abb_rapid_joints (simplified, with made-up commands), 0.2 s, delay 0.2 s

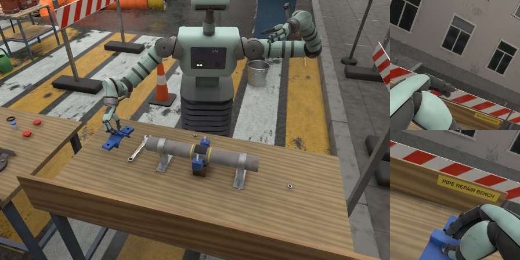R joints 30 48 9 99 71 -96 78, 568 -402 987, 23 38 -90, 85 -52 0, 9, tips 12 28 104, 20 50 105, 6 50 105. L joints 20 90 35 122 132 -57 94, 377 227 1350, 10 -95 -28, -99 -8 -10, 81, tips 13 10 103, 18 -89 104, 3 -89 105. Torso joints 251. Base. Camera 1538 -37 1760, -79 -2 -61, -3 100 0
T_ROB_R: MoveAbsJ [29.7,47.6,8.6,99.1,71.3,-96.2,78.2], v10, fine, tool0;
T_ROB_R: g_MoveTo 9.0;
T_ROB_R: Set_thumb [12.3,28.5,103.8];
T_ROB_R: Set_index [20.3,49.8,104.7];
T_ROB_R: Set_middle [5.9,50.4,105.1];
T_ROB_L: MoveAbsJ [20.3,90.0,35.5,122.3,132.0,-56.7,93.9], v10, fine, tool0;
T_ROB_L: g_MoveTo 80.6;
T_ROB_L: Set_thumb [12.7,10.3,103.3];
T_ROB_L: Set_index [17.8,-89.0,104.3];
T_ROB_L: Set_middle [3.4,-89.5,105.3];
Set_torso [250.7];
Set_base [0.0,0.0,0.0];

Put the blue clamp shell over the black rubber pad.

T_ROB_R: MoveAbsJ [40.3,43.3,-1.4,104.4,72.7,-106.8,91.7], v300, fine, tool0;
T_ROB_R: g_MoveTo 0.0;
T_ROB_R: Set_thumb [14.8,43.9,98.0];
T_ROB_R: Set_index [18.9,42.1,101.9];
T_ROB_R: Set_middle [5.0,41.7,101.1];
T_ROB_L: MoveAbsJ [20.2,89.8,35.7,122.4,131.9,-56.8,93.9], v10, fine, tool0;
Set_base [-0.1,-0.2,0.0];
